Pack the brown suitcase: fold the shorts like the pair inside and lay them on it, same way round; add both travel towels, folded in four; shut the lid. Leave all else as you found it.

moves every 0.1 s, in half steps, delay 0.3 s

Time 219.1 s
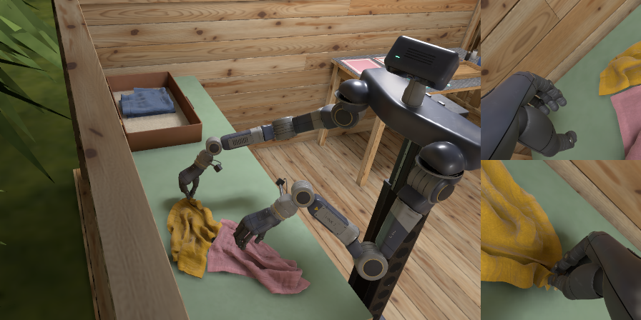C535 R471784582502600497412501453000t520542625i522555627m505540622r487547622l473549609e565715617 L527739480487599497597514522039t515481624i521426625m504426625r487425621l473423609e620736463

R511498491 L511498489 B502494500
R511496487 L511498487 B502493500
R512498485 L512500485 B502492501
R514498483 L512500485 B502491501
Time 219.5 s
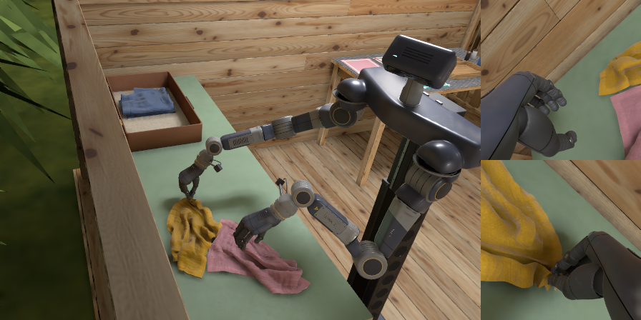C535 R471784582502600497412501453000t520542625i522555627m505540622r487547622l473549609e565716620 L527739480487599497597514522039t515481624i521426625m504426625r487425621l473423609e620737465

R516498483 L514498483 B502490500
R516498483 L516498481 B502489500
R516498483 L516500481 B502489500
R516498479e502498502 L516498479 B502488501
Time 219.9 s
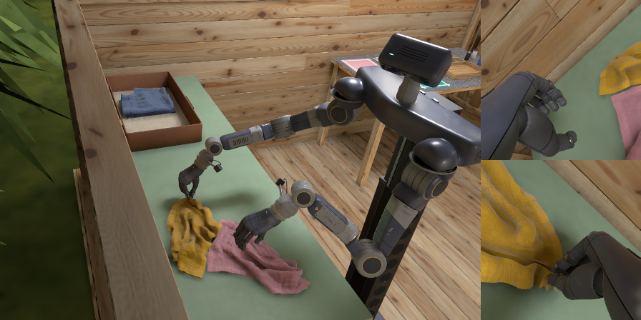C535 R471783582502600497412501453000t520542625i522555627m505540622r487547622l473549609e564717622 L527739479487599497597514522039t515481624i521426625m504426625r487425621l473423609e620737467

R516498477 L516498477 B503487500
R516498477 L516500475 B503487500
R518498478500502500500 L516500477500502500500 B503487500
R520498476 L518498476 B503486501
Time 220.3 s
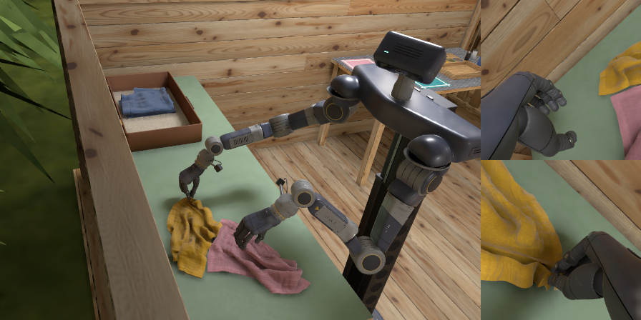C535 R471783582502600497412501453000t520542625i522555627m505540622r487547622l473549609e562717629 L527739479487599497597514522039t515481624i521426625m504426625r487425621l473423609e620739472

R520498476 L521498474 B503485501
R520498476 L518500476 B503485501
R520498476 L518500476 B503484500
R521498474 L519498472 B504484500
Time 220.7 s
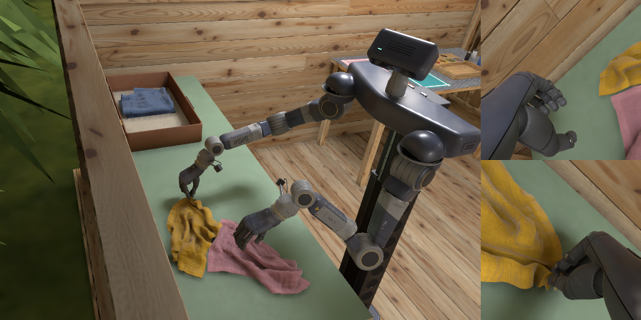C535 R471783582502600497412501453000t520542625i522555627m505540622r487547622l473549609e561719632 L527739479487599497597514521039t515481624i521426625m504426625r487425621l473423609e620740476

R521498474e500504498 L521498474 B504484500
R521500472e500502498 L521500472 B503484501
R521498472 L521500472 B503483501
R525498472 L521498472 B504483501
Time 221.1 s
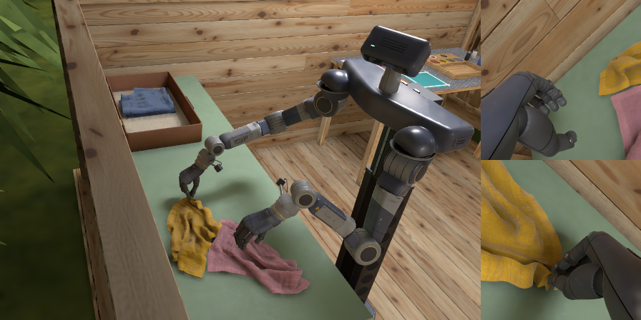C535 R471783582502600497412501453000t520542625i522555627m505540622r487547622l473549609e559721638 L527739479487599497597514522039t515481624i521426625m504426625r487425621l473423609e619741482

R523498472 L521500474 B504484500
R521498474 L519500472 B503484500
R521498472 L521498472 B503483500
R523498472 L523498472500502500500 B504483501
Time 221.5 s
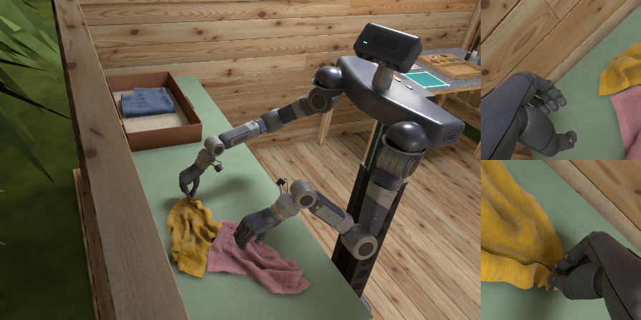C535 R472783582502600497412501453000t520542625i522555627m505540622r487547622l473549609e555723644 L527739479487599497597514522039t515481624i521426625m504426625r487425621l473423609e618742490

R521498474 L521500474 B504484501
R519500474500502500500 L519500474 B503484501
R521500474e499504494 L519500474 B503484500
R520496476e499504494 L521498474 B503485500
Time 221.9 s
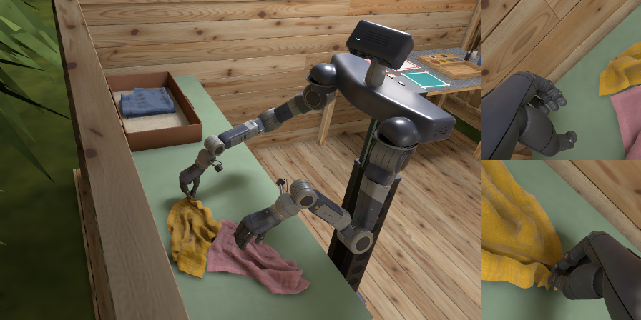C535 R472783582502600497412501453000t520542625i522555627m505540622r487547622l473549609e552724648 L527739479487599497597514521039t515481624i521426625m504426625r487425621l473423609e617742495

R520498478e501506492 L519498474 B504485500
R520498476 L516498475 B503486501
R518500476 L516500477 B503486501
R516500477 L518500478 B503486500
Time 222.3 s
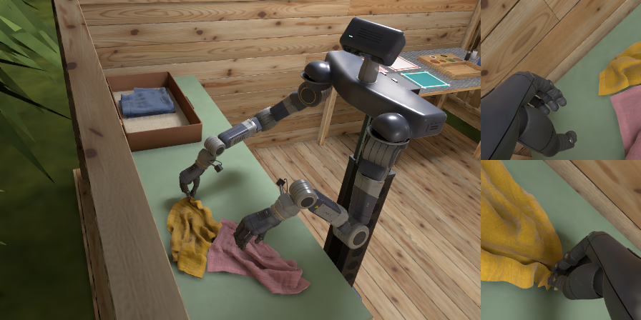C535 R472783582502600497411501454000t520542625i522555627m505540622r487547622l473549609e549726652 L527739479487599497597514521039t515481624i521426625m504426625r487425621l473423609e615743501

R516498479 L518498478 B503487500
R516498481 L514498481 B503488501
R516498481 L514500479 B502488501
R516498481 L516500479 B502489500
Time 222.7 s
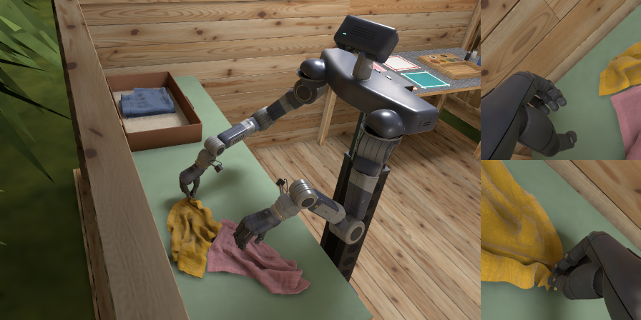C535 R472783582502600497411501454000t520542625i522555627m505540622r487547622l473549609e546728655 L527739479487599497597514521039t515481624i521426625m504426625r487425621l473423609e612743506

R516498483 L514498483 B502490500
R513498485 L513498485 B502490500
R512500485 L512500485 B502491500
R511500487 L509500489 B502492500
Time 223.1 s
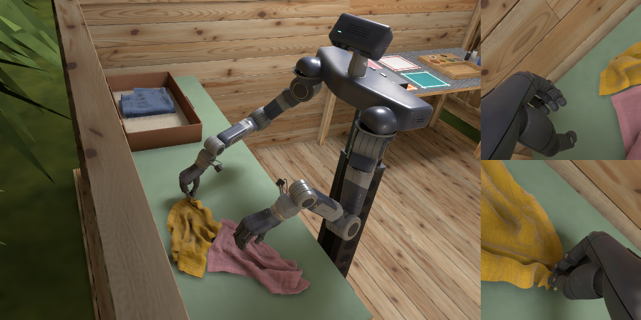C535 R472783582502600497412501453000t520542625i522555627m505540622r487547622l473549609e543729657 L527739479487599497597514522039t515481624i521426625m504426625r487425621l473423609e610743510

R509498489 L509498489 B502493501
R509498491 L509498489 B501494501
R509498493 L509498491 B501495500
R509498493 L509500493 B501496500
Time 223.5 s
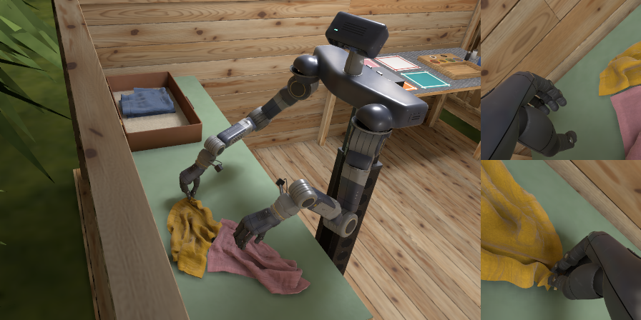C535 R472784582502600497411501453000t520542625i522555627m505540622r487547622l473549609e541730659 L527739480487599497597514521039t515481624i521426625m504426625r487425621l473423609e608743513

R507498495 L507500495500502500500 B501496500
R504500496
L502498498 B500498500
R502498498
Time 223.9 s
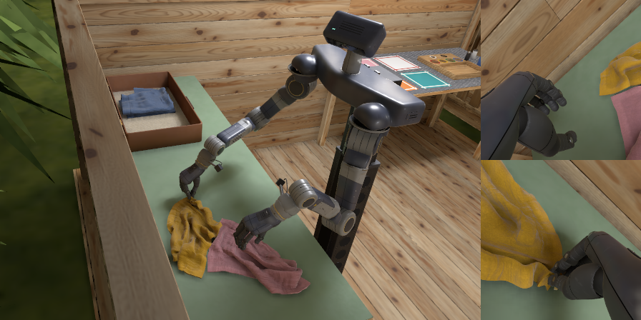C535 R472783582502600497412501453000t520542625i522555627m505540622r487547622l473549609e540731660 L527739479487599497597514522039t515481624i521426625m504426625r487425621l473423609e607743515

hold
R502498500
hold
hold
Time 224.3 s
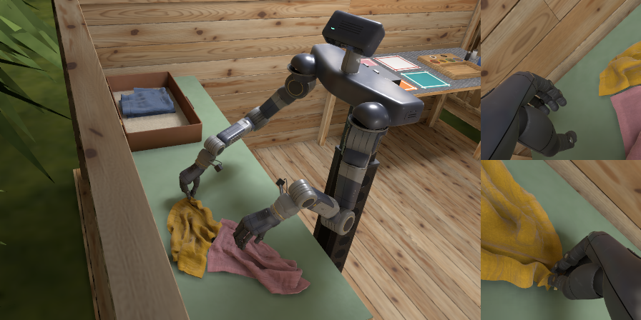C535 R472783582502600497412501453000t520542625i522555627m505540622r487547622l473549609e540731661 L527739479487599497597514521039t515481624i521426625m504426625r487425621l473423609e607743515

L492508503500498500500t500498500i500501500r500501500l500501500
L479518506500496498500t500493499i500504499m500501500
L465530513500494496500t500499500i500501500
L454540514500490496500i500499500
L450544515502490496500
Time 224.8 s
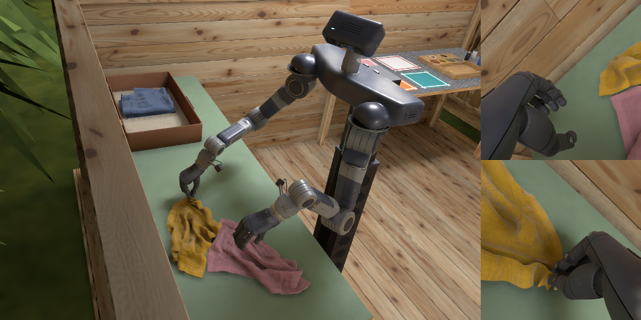C535 R472783582502600497412501453000t520542625i522555627m505540622r487547622l473549609e540731660 L526739479487599497597513522039t515480624i521426625m504426625r487425621l473423609e607743516

L450546515502490496500
L450544513500490496500
L450544515500490496500
L450544515500490496500
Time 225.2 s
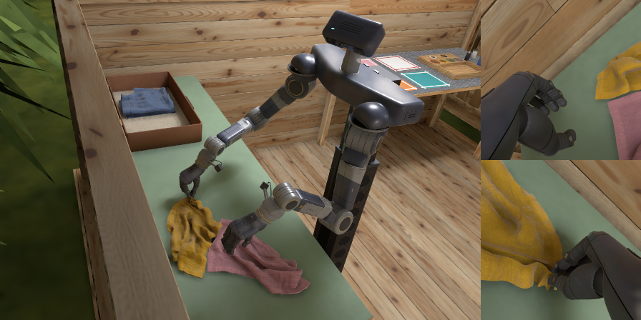C535 R472783582502600497412501453000t520542625i522555627m505540622r487547622l473549609e540731660 L517748482491600498596510528037t515479624i521427625m504427625r487426621l473424609e605742516

L450544515502490496500
L450544515502488496500
L450546513500488496500
L450544513500490498500
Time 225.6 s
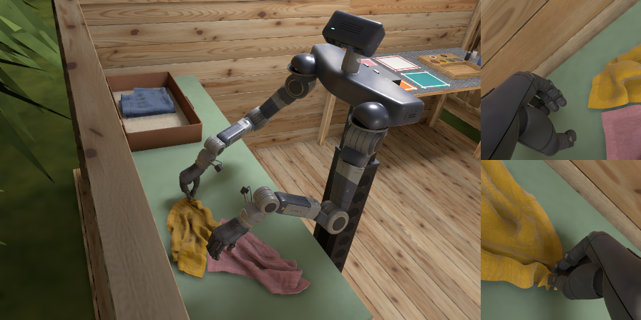C535 R472783582502600497412501453000t520542625i522555627m505540622r487547622l473549609e540731660 L504760485495600498593505536037t515479624i521427625m504427625r487426621l473424609e598741515

L452542513500490498500
L463534512500492498500
L475522508500496498500
L490508503
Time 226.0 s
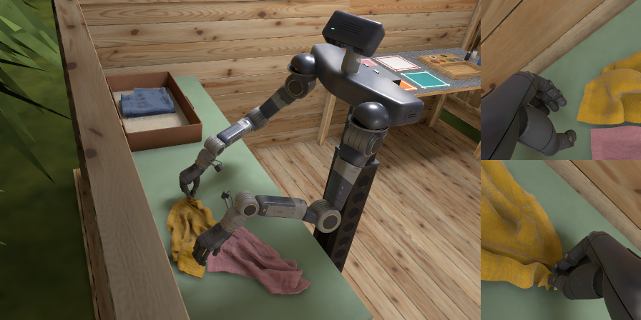C535 R472783582502600497412501453000t520542625i522555627m505540622r487547622l473549609e540731660 L494769488498600499590502543037t515479624i521427625m504427625r487426621l473424609e593739514

hold
hold
hold
L502500500
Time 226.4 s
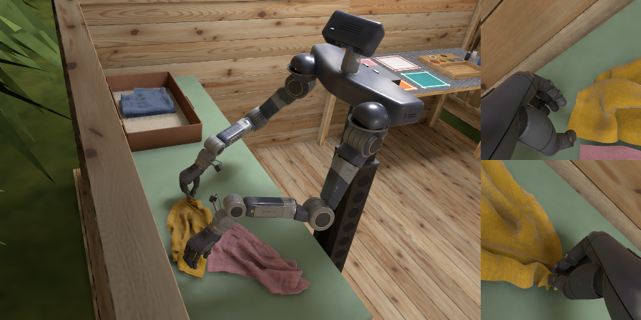C535 R472783582502600497412501453000t520542625i522555627m505540622r487547622l473549609e540731661 L487774490500600500589500546037t515479624i521427625m504427625r487426621l473424609e588736513

L502504500
L502510502502498500500
L500520502
L498532502
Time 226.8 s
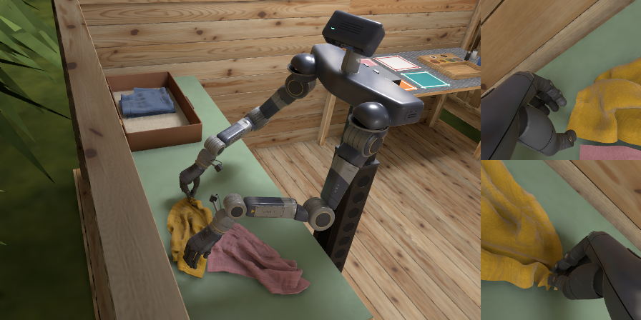C535 R472783582502600497412501453000t520542625i522555627m505540622r487547622l473549609e540731661 L487774490500600499589500546037t515479624i521427625m504427625r487426621l473424609e588737513

L498538502
L498540502
L500534502
L500524502
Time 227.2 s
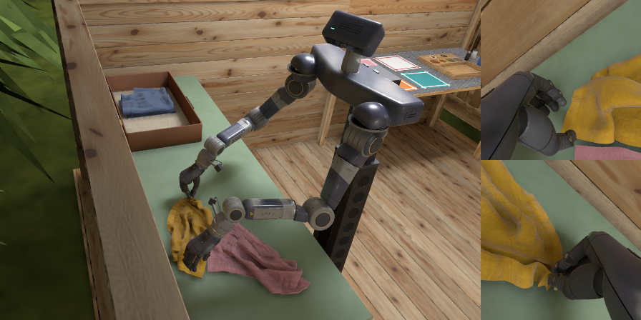C535 R472783582502600497412501453000t520542625i522555627m505540622r487547622l473549609e540731660 L487779490500600500588500547037t515479624i521427625m504427625r487426621l473424609e588737514

L500514502
hold
hold
hold
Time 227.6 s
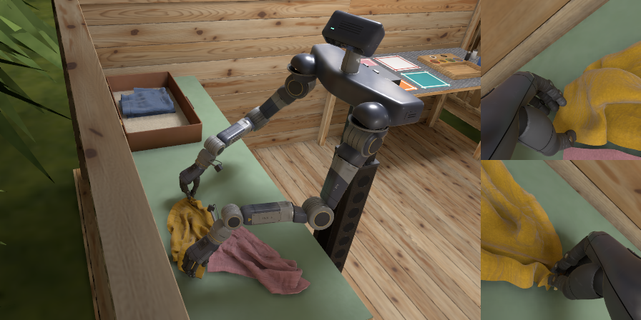C535 R472783582502600497412501453000t520542625i522555627m505540622r487547622l473549609e540731660 L486787490500600500588500547037t515479624i521427625m504427625r487426621l473424609e587737515

L502500500
hold
L502502500
hold
L502502500
hold
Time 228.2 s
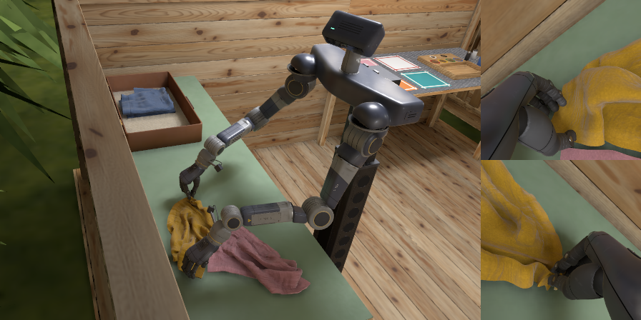C535 R472783582502600497412501453000t520542625i522555627m505540622r487547622l473549609e540731660 L486788491500600500588500547037t515479624i521427625m504427625r487426621l473424609e587737515

L502502500t500501500
hold
hold
L504504500m500499501
Li500500501
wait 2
Lm499499500
hold
Lt500496500i500507499m500505500r500505500l500505500
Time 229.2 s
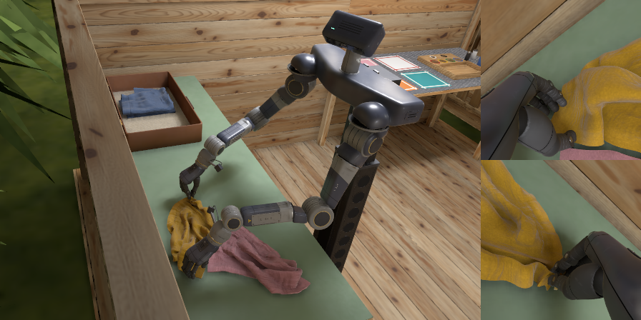C535 R472783582502600497412501453000t520542625i522555627m505540622r487547622l473549609e540731660 L486788491499600500588500547037t515480624i521427626m504427625r487426621l473424609e587737515

hold
Lt500496500i500507500m500505500r500505500l500505500
Lt500496500i500505500m500505500r500504500l500505500
Lt500496500i500505500m500505500r500504500l500505500
Lt500496500i500506500m500505500r500504500l500505500
Lt500495500i500505500m500505500r500504500l500505500
